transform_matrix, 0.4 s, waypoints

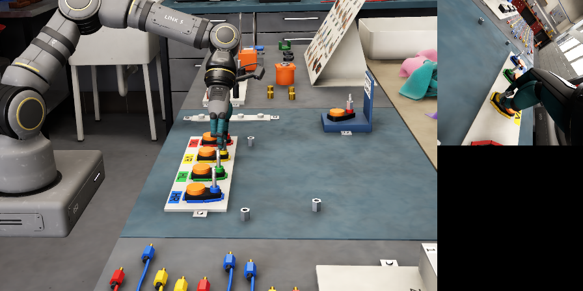R 475 44 44, 0 0 -100, -16 -99 0, 6, tips 14 27 105, 13 52 106, 6 38 53. Base. Camera 574 -1055 469, -9 93 -37, 100 8 -4
matrix: 0.987 -0.161 0.000 0.475 -0.161 -0.987 -0.003 0.044 0.001 0.003 -1.000 0.044; gripper: 0.006; thumb: 0.014 0.027 0.105; index: 0.013 0.052 0.106; middle: 0.006 0.038 0.053
base: 0.000 0.000 0.000

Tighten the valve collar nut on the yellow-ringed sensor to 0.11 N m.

matrix: 0.819 0.574 0.003 0.477 0.574 -0.819 -0.003 0.044 0.001 0.004 -1.000 0.045; gripper: 0.013; thumb: 0.014 0.022 0.105; index: 0.013 0.057 0.105; middle: 0.006 0.036 0.059
